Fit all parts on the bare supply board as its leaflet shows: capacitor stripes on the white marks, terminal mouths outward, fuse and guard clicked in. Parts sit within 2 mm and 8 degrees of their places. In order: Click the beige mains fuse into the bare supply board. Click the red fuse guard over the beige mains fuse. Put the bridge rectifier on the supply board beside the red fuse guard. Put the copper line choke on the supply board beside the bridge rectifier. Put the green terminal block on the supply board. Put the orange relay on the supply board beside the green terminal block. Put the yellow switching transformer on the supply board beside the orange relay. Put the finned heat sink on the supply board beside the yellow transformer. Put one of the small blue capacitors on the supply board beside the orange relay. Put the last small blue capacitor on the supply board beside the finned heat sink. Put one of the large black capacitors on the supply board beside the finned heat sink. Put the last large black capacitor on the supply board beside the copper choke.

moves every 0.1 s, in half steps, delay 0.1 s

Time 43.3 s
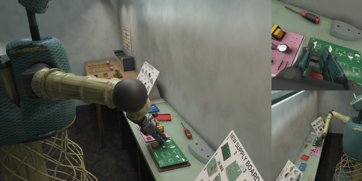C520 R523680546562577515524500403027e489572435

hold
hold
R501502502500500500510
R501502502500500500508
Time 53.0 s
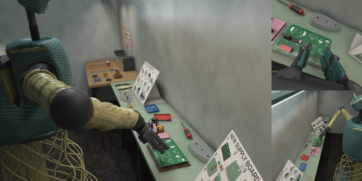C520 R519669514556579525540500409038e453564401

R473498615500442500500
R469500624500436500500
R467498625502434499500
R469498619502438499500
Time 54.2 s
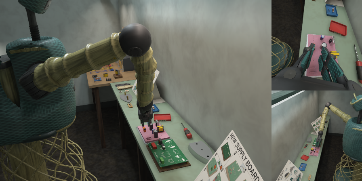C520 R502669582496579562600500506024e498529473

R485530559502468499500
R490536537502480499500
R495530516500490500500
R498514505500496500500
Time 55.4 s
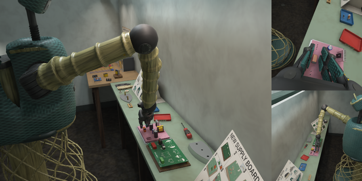C520 R499680591486578560597500524024e504536489

R498520501
R498510501
R500506500
hold
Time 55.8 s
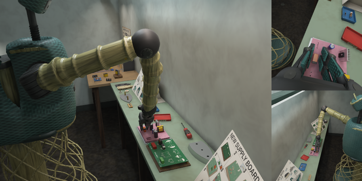C520 R499683591485578560597500524024e505539488

R500502500
R500500500500500500476
hold
hold
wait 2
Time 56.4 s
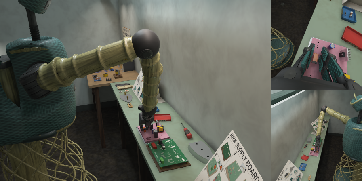C520 R499684591485578560597500524024e505539488

R498500501
hold
hold
R500500500
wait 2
R500482500
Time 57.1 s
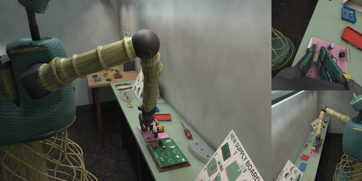C520 R499684591485578560597500524013e505539488

R501464497500502500500
R502448495500508500500
R503442489500514500500
R508454480500520500500
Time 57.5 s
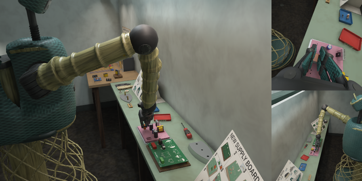C520 R500675590488578561598500519013e501531484

R511474474501528502500
R515490468501536502500
R517498460500542500500
R518500452500550500500e475586364
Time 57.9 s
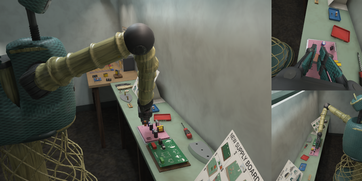C520 R502670583502578562600500496013e498538464

R520498447500558500500e467598371
R524498443499564498500e461606376
R528500436499568498500e460602395
R529500434501570497500e463588420
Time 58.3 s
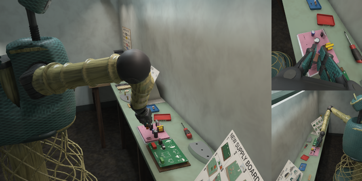C520 R507670571528579554588501453013e490558439

R527500434501570497500
R525500435499570498500
R525500435499572498500
R525500435499572498500
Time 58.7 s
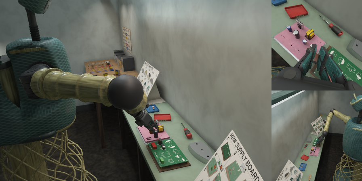C520 R513670556552579533553501415013e485570430

R527502434499570498500
R527500434497570499500
R525500435498570501500
R524500436498570501500
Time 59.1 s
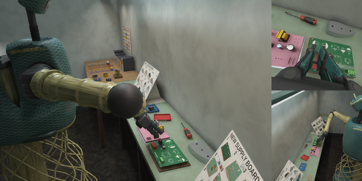C520 R519670541562579502503501400013e486575430

R524500436497570499500
R525500435497572499500
R524500436497570499500
R524502436498568501500
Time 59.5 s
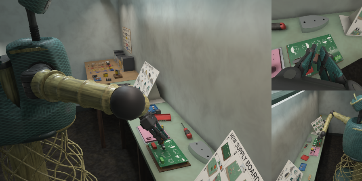C520 R524670526554579471452501412013e487578432

R523500439500568500500
R521500444499562498500
R518500452497554499500e500518500
R516500460498546501500e498514496
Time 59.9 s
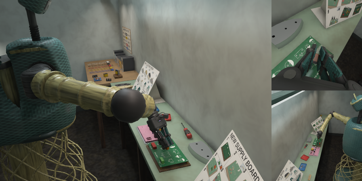C520 R528670512534579449417501445013e487581432

R512502467500540500500
R510514472500532500500
R508528480500524500500
R504534487499516498500
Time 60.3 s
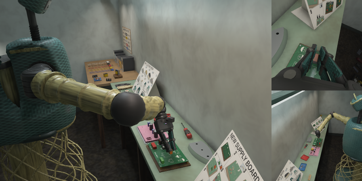C520 R531672505518579442405500470013e487583432

R503530492499510498500
R501518497500504500500
hold
hold
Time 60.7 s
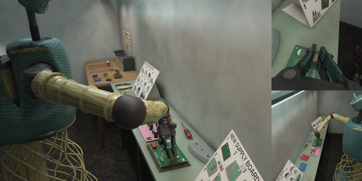C520 R531678503515579440403500476013e487585433

hold
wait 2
R500502500
R500504500
R499506503
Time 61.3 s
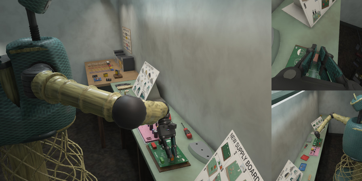C520 R531678503515579440403500476013e487586433

R499506503
R500504500
R500504500
R498506501
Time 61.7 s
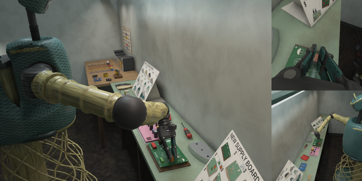C520 R531679503515579440403500476013e488586433

R500508500
R500506500
R500504500
hold
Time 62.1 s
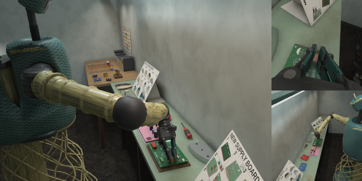C520 R531681503515579440403500476013e488587433

hold
R500502500500500500510
R500502500500500500508
hold
hold
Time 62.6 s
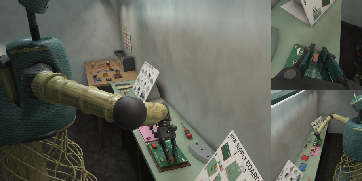C520 R532681503515579440403500476021e488587434

hold
hold
hold
R498484501
R499466503
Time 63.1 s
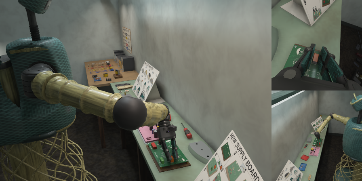C520 R531680503515579440403500476021e488586433

R499450507500498500500
R499446516500492500500
R499460537500480500500e506486508
R496480558500468500521
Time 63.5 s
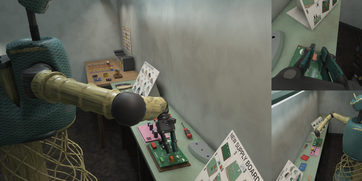C520 R531670507520579442405501469021e488582433

R494492584498456501500
R495496604497444499500
R493500618499436498500
R490500622500434500500
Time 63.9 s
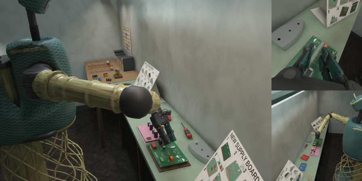C520 R530669525538578451421500439035e493580441

R491500624500432500500
R491500624502432499500e527494553
R490500624502432499500e523494549
R489500623502430499500e519492546
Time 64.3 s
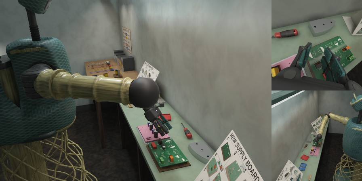C520 R528669556559578479466500406042e502577457

R490500620502432499500
R490502613502438499500
R494510593503448501500
R494522571501460502500
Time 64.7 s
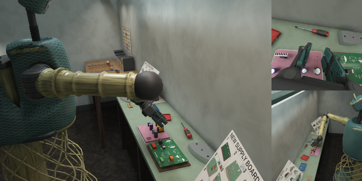C520 R526670579563578507511500401042e506575467

R497528542502474499500
R498528521502486499500
R500518509
hold
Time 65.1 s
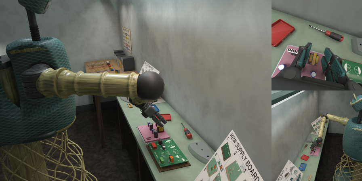C520 R526675586562577515523500403042e507577471

R500500500
hold
R500502500
R500510500501500502500
R500518500
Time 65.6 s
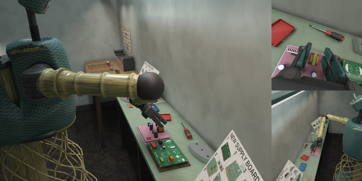C520 R526676586562577515523501403042e507578471

R500524500
R500528500
R500522500
R500512500
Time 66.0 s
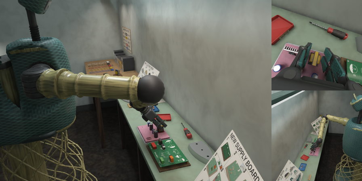C520 R526681586561578515523501403042e507581471

R498506501
R498504501
hold
R500500500500500500478
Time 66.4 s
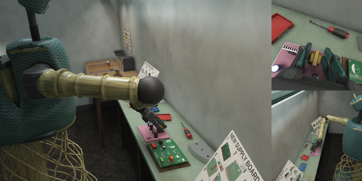C520 R526682586561578515523501403042e507582471

hold
hold
hold
hold
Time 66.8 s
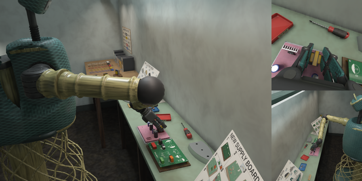C520 R526682586561578515523501403031e507582471

hold
R500486500
R499468498
R499452489500508500500
R499444476498516501500
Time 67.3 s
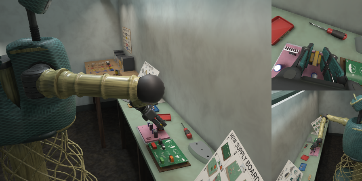C520 R526676585561578514521501402031e506578470

R502452456498528501500
R503464440500540500500
R501482423500552500500
R503494409497562499500
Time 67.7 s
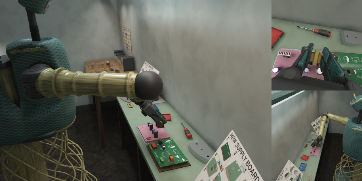C520 R526669572562578497493502400031e505575464

R503500404497564499500
R502500402497566499500
R501500401498566501500
R500500403498566501500e484526463
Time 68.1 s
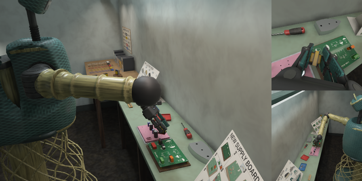C520 R527669551553578468448501415031e502579458

R500500403497566499500
R500500403497566499500
R500500408500564500500
R499502415500558500500
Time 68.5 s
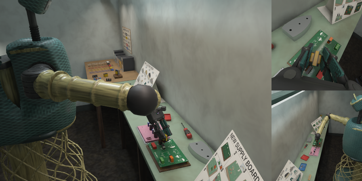C520 R527669530532578447414501449031e497583448

R498518429497548499500
R500532448497536499500
R500534469498522501500
R499528485500512500500
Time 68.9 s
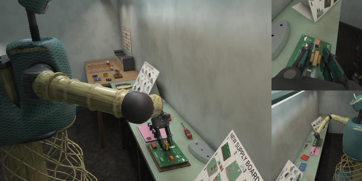C520 R527674518516578440403500474031e494587443

R497516495
R500504500
hold
hold
hold
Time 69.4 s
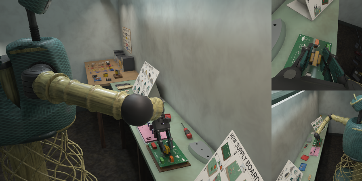C520 R526677517515578439403501476031e494588443

R498500501
R498502501
hold
R500504500
R500506500
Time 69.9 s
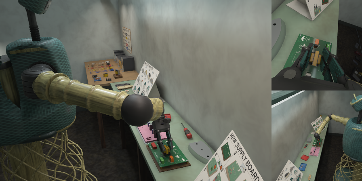C520 R526677517515578439403501476031e494589443

hold
R499504503
R499506503
R498506501
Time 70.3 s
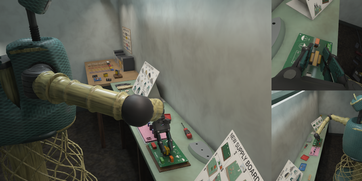C520 R526679517515578439403501476031e494589443

R500506500
R500504500
hold
hold
R498502501500500500510
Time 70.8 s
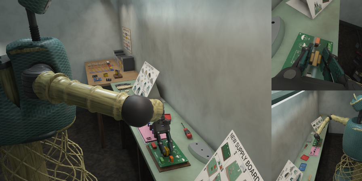C520 R526679517515578439403501476031e494590443

R498502501500500500508
hold
hold
hold
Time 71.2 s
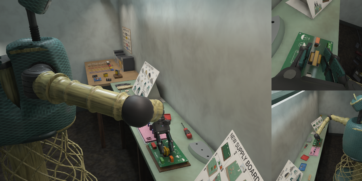C520 R526680517515578439403501476039e494590443

hold
R500484500
R501466502e496490493
R501450506500496500500e499470494
R498446514500492500500e508444507
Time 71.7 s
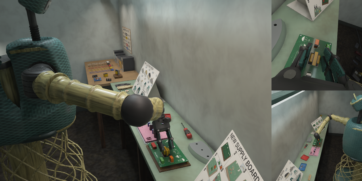C520 R526673518516578440403501475039e494586442

R498458535498484501500e518452527
R498474557498472501511
R498488584498458501500
R497496603500446500500
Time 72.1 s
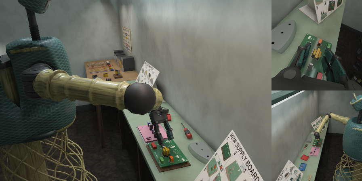C520 R526667530528578444410500455050e499579451

R495500617500438500500
R496500623500436500500
R495500626500434500500
R495500626502434499500
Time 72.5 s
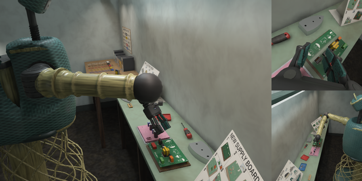C520 R525667556551577462441499419050e506575468

R496498628502434499500e519492562
R493500627502432499500e515490555
R494500624502434499500
R493500618502436499500
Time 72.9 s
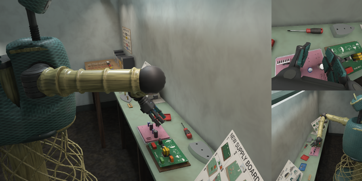C520 R524667583563577491486500401050e510572482

R495512604502444499500
R495520583502456499500
R497526555503470501500
R499526532503480501500
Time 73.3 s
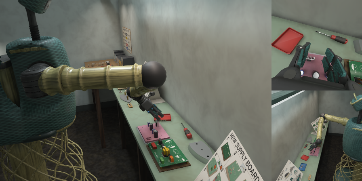C520 R523670601563576511518499402050e511572489

R500516513
R500506504
hold
hold
